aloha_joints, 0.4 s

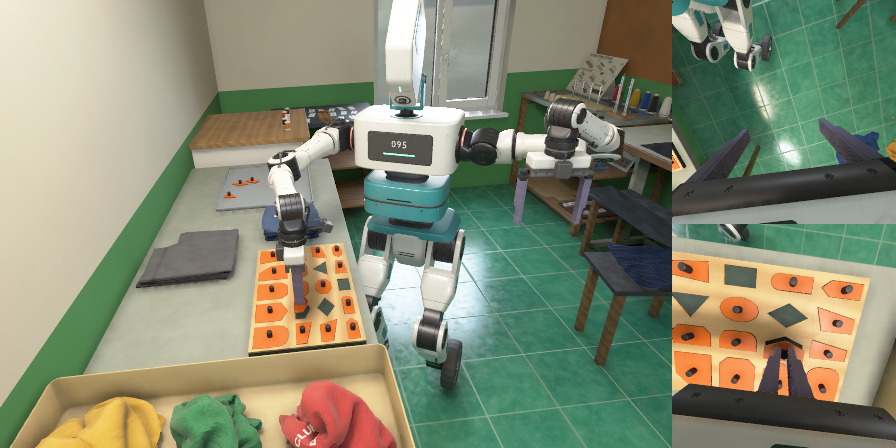R joints 85 12 -80 49 -99 93 -82, 610 -124 835, 0 0 -100, 88 47 0, 13. L joints 161 84 -131 112 -72 115 -129, 320 430 1015, 0 0 -100, -35 94 0, 128. Torso joints 275. Base. Camera 1416 368 1529, -80 -38 -46, -40 91 -4
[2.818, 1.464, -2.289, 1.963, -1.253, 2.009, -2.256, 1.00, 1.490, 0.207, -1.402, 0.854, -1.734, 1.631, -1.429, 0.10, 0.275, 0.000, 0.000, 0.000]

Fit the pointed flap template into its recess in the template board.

[2.817, 1.464, -2.289, 1.963, -1.253, 2.009, -2.256, 1.00, 1.480, 0.211, -1.404, 0.860, -1.736, 1.621, -1.427, 0.05, 0.275, 0.000, 0.000, 0.000]
